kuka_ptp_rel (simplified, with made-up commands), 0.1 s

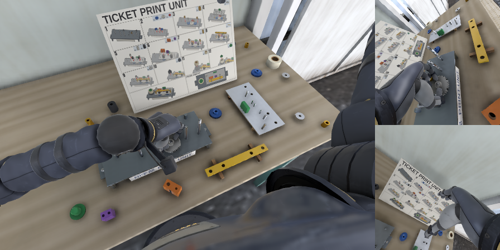R joints 109 56 -69 109 -98 99 -129, 511 -250 1210, 0 0 -100, 100 0 0, 96, tips 15 -12 123, 21 106 124, 4 106 125, -13 107 122, -28 104 102. L joints 59 19 -80 125 40 -75 35, 366 -88 891, 5 -2 -100, -45 89 -4, 13, tips 17 -26 107, 19 -63 108, 6 -44 63, -10 -42 56, -22 -41 52. Torso joints 671. Base. Head -25 57. Camera 125 -29 1369, 49 -23 -84, -42 -91 0

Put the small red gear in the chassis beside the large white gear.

L: PTP_REL {A1 0.19, A2 0.03, A3 0.18, A4 0.05, A5 0.30, A6 -0.10, A7 -0.04}
L: GRIP(10.3)
L: SET_middle({middle_x 0.0, middle_y 0.3, middle_z 2.7})
L: SET_ring({ring_x 0.0, ring_y 1.3, ring_z 0.5})
L: SET_little({little_x 0.9, little_y 1.3, little_z 3.4})
